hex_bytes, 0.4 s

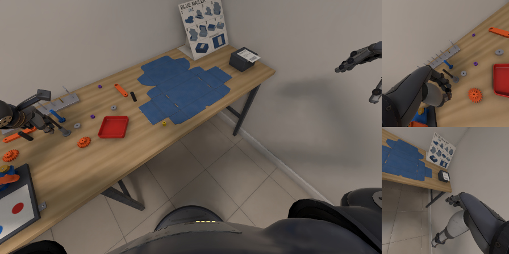R 429 266 320, 0 100 0, -14 0 99, 96, tips 15 -12 123, 21 106 124, 4 106 125, -13 107 122, -28 104 102. L -502 457 303, 0 100 0, 67 0 -74, 7, tips 15 -33 124, 24 -55 125, 6 -55 125, -10 -43 56, -22 -42 51. Base. Camera 1395, 0 83 56, 100 0 0

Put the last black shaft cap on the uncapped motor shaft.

80080080080080080000080080080080080080080080080080080080080080080033085080880780D4E9FFF800800800800800800800800800800800800800800800800800800
